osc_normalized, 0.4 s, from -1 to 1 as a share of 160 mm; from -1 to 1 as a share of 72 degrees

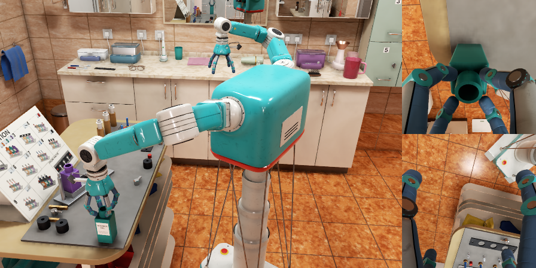R 389 -299 320, 0 0 -100, 0 100 0, 126, tips 0 -73 123, 72 0 123, 0 72 123, -72 0 123. L 212 650 131, -1 0 -100, 96 -28 -1, 39, tips 0 25 124, 27 0 123, 0 -27 123, -27 0 123. Base. Camera -556 1188 868, 52 -72 -47, -81 -59 0

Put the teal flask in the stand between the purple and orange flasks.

[0.000, 0.000, 0.000, 0.000, 0.000, 0.000, -1.00, 0.000, 0.000, 0.000, 0.000, 0.000, 0.000, 0.000, 0.000, 0.000, 0.000, 0.000, 0.000, -0.002, 0.001, -0.012, 0.000, 0.000, 0.000, 0.80, 0.000, -0.041, 0.000, -0.030, 0.000, 0.000, 0.000, 0.030, 0.000, 0.030, 0.000, 0.000, 0.000, 0.000, 0.000]
